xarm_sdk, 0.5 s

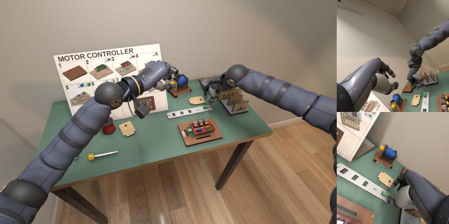R 632 -326 70, 3 1 -100, 100 3 3, 13, tips 15 27 125, 16 66 125, 7 43 74, -10 40 66, -21 39 59. L 564 -146 241, 35 -68 -65, -30 57 -76, 5, tips 15 -32 124, 15 -62 126, 6 -44 74, -10 -40 66, -21 -39 60. Base. Head -14 46. Camera 130 -19 558, 68 -16 -72, -23 -97 0
right.set_servo_cartesian([631.8, -325.8, 70.4, 178.2, -0.6, 91.5])
right.set_gripper_position(113)
right.move_thumb(15.0, 27.0, 124.6)
right.move_index(15.5, 66.0, 125.4)
right.move_middle(6.6, 43.5, 73.7)
right.move_ring(-10.1, 40.1, 65.7)
right.move_little(-21.2, 38.5, 59.0)
left.set_servo_cartesian([563.8, -146.2, 241.4, -130.3, -0.1, -152.9])
left.set_gripper_position(46)
left.move_thumb(14.7, -32.5, 124.5)
left.move_index(15.4, -61.5, 125.7)
left.move_middle(6.4, -43.7, 74.0)
left.move_ring(-9.8, -40.3, 66.3)
left.move_little(-21.2, -39.4, 60.0)
base.move(0.0, 0.0, 0.0)
head.move(-13.5, 45.6)

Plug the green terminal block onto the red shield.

right.set_servo_cartesian([632.5, -326.2, 61.3, 178.0, -0.5, 91.5])
right.set_gripper_position(110)
right.move_thumb(15.2, 27.4, 124.9)
right.move_index(15.5, 66.1, 125.4)
right.move_middle(6.6, 43.6, 73.4)
right.move_ring(-10.2, 40.2, 65.5)
right.move_little(-20.9, 38.6, 59.0)
left.set_servo_cartesian([563.1, -146.1, 241.8, -130.2, -0.1, -152.9])
left.set_gripper_position(49)
left.move_thumb(14.6, -32.4, 124.5)
left.move_index(15.3, -61.3, 125.6)
left.move_middle(6.3, -42.9, 73.9)
left.move_ring(-9.8, -40.4, 66.5)
left.move_little(-21.0, -39.5, 60.1)
